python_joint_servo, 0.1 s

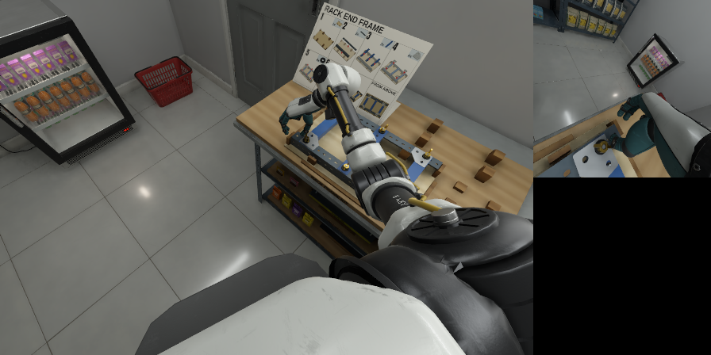R joints 30 30 73 59 -85 -58, 526 -371 103, 0 0 -100, 62 79 0, 37, tips 19 24 124, 24 76 126, 7 76 126, -10 40 66, -21 39 59. Torso joints 440. Base. Head -26 57. Camera 55 -34 709, 48 -23 -84, -44 -90 0
arm.servo_j([0.518, 0.529, 1.279, 1.025, -1.487, -1.004])
arm.gripper.move(0.037)
arm.move_thumb(0.019, 0.024, 0.124)
arm.move_index(0.024, 0.076, 0.126)
arm.move_middle(0.007, 0.076, 0.126)
arm.move_ring(-0.010, 0.040, 0.066)
arm.move_little(-0.021, 0.039, 0.059)
torso.move(0.440)
base.move(0.000, 0.000, 0.000)
head.move(-0.451, 1.001)

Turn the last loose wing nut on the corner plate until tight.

arm.servo_j([0.504, 0.564, 1.276, 1.065, -1.488, -1.034])
arm.gripper.move(0.039)
arm.move_thumb(0.013, 0.022, 0.124)
arm.move_index(0.024, 0.077, 0.126)
arm.move_middle(0.006, 0.077, 0.125)
arm.move_ring(-0.010, 0.040, 0.065)
arm.move_little(-0.021, 0.039, 0.060)
